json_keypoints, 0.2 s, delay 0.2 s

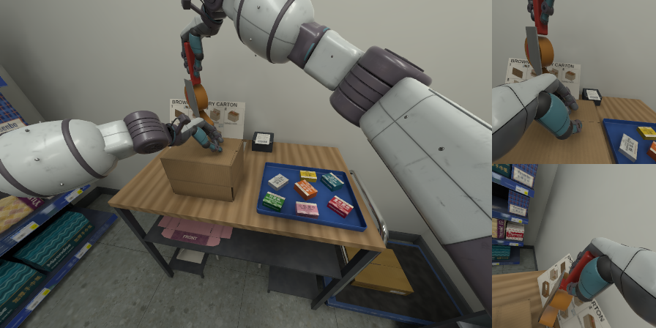R 929 150 438, 10 19 -98, 78 60 19, 16, tips 22 39 153, 30 76 154, 5 76 154. L 760 72 217, 19 -63 -75, -98 -6 -20, 24, tips 23 -36 152, 30 -82 155, 6 -80 153. Base. Camera 224 -4 537, 79 -4 -61, -6 -100 0
{"right": {"points": [917.2, 128.0, 555.2, 914.8, 139.4, 434.3, 943.2, 161.1, 441.3], "thumb": [21.5, 39.1, 152.9], "index": [30.2, 75.6, 153.7], "middle": [5.3, 76.3, 154.2]}, "left": {"points": [737.4, 147.3, 307.1, 738.7, 70.2, 212.5, 781.8, 72.8, 221.3], "thumb": [22.8, -36.4, 152.4], "index": [29.9, -81.8, 154.7], "middle": [6.2, -79.9, 153.4]}, "base": [0.0, 0.0, 0.000]}

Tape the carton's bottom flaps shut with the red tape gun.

{"right": {"points": [912.1, 210.3, 552.2, 911.8, 230.2, 433.3, 924.3, 247.1, 438.1], "thumb": [21.7, 65.2, 142.9], "index": [29.4, 62.6, 148.9], "middle": [6.1, 64.3, 149.1]}, "left": {"points": [737.8, 147.3, 301.7, 737.5, 70.2, 206.8, 783.0, 73.0, 215.8], "thumb": [21.5, -34.7, 152.7], "index": [29.8, -81.9, 154.7], "middle": [6.4, -81.4, 153.9]}, "base": [-0.1, 0.1, 0.000]}
